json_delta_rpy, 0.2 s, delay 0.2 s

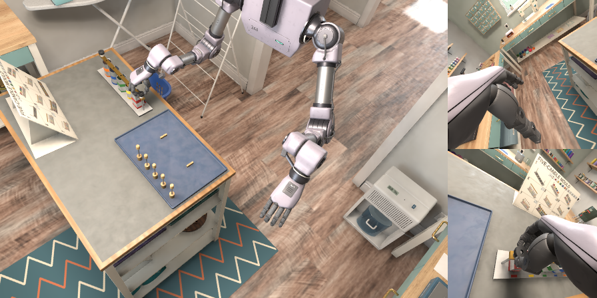R 454 -388 132, 1 0 -100, 84 -54 0, 21, tips 13 29 124, 22 64 125, 5 66 125, -12 43 56, -28 40 50. L 592 426 293, 0 0 -100, -100 0 0, 96, tips 15 12 123, 26 -105 124, 5 -106 125, -16 -106 122, -40 -102 103. Base. Camera 1128 526 1292, -49 -30 -82, -63 77 9

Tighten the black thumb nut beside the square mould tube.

{"right": {"position": {"x": -0.2, "y": 0.4, "z": 0.1}, "rotation": {"roll": 0.0, "pitch": -0.1, "yaw": 2.3}, "grip": 0.25, "thumb": {"thumb_x": -1.5, "thumb_y": -4.5, "thumb_z": 1.0}, "index": {"index_x": 0.0, "index_y": 2.5, "index_z": 0.5}, "middle": {"middle_x": 0.0, "middle_y": 2.5, "middle_z": 0.5}}}
